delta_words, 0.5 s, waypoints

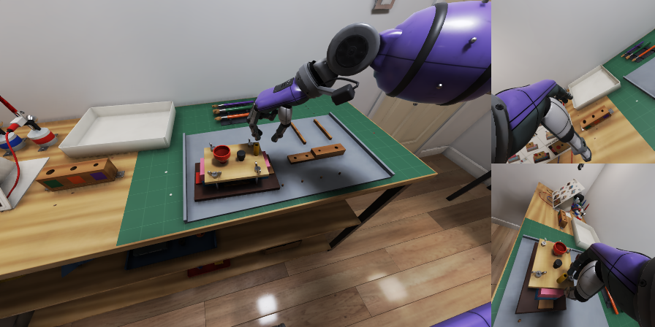R 52 272 339, -6 100 3, -96 -6 27, 24, tips 15 27 125, 24 66 125, 6 66 125, -10 40 66. L -433 91 200, 0 100 0, 24 0 -97, 96, tips 15 12 123, 21 -106 124, 4 -106 125, -13 -107 122. Base. Head -14 48. Camera 418, 0 74 67, 100 0 0

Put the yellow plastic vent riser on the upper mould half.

R right 113 up 28 away 29 tipnear 1 tipright 2 open 1t500500500m500500500r500500500 L right 0 B500500500
